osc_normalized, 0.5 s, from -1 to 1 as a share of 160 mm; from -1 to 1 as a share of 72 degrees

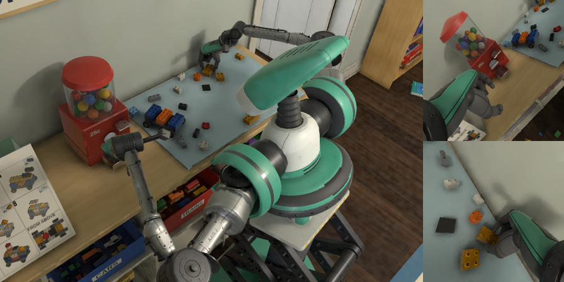R 653 -325 31, 0 0 -100, 91 41 0, 17, tips 15 23 124, 15 67 126, 6 43 74, -10 41 66, -22 39 59. L 393 335 179, 0 -1 -100, -92 38 0, 29, tips 15 -17 124, 15 -77 126, 6 -44 74, -10 -40 66, -22 -39 59. Base. Camera -280 829 1140, 42 -55 -72, -75 -66 6

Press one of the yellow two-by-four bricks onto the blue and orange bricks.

[-0.009, 0.054, 0.299, 0.000, -0.005, 0.033, 0.99, 0.006, 0.097, -0.024, 0.015, -0.090, -0.033, 0.001, 0.000, -0.026, 0.000, 0.000, -0.021, 0.005, 0.000, -0.017, 0.000, 0.000, 0.000, 0.000, 0.000, 0.000, 0.40, 0.000, 0.000, 0.000, 0.000, 0.000, 0.000, 0.000, 0.000, 0.000, 0.000, 0.000, 0.000, 0.000, 0.000, 0.000, 0.000, 0.000, 0.000]
